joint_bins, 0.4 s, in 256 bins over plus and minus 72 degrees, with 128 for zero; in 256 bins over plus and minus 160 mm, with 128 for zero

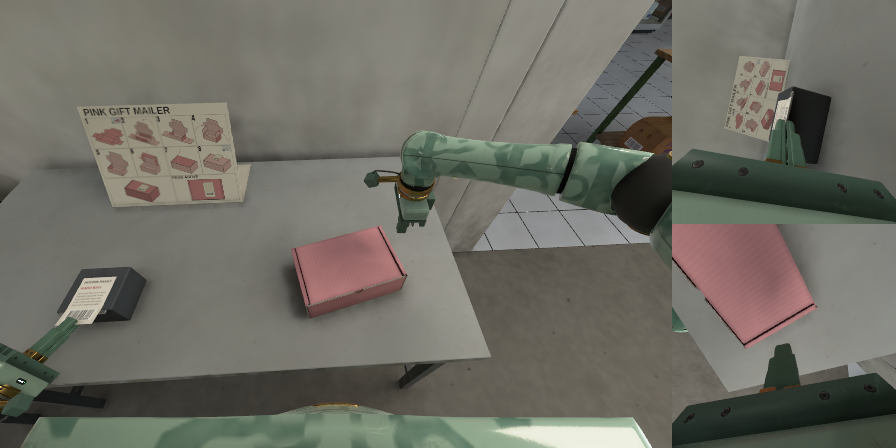R joints 82 29 -99 83 107 -89 -7, 501 -154 942, 0 0 -100, 100 -1 0, 0. L joints 30 68 -119 54 -67 -102 141, 301 565 862, 94 -31 -16, -17 -1 -99, 0. Torso joints 416. Base. Head 0 52. Camera 116 0 1447, 62 0 -79, 0 -100 0

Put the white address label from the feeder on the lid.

128 128 128 128 128 128 128 0 136 143 126 149 119 132 120 1 128 128 128 128 128 128
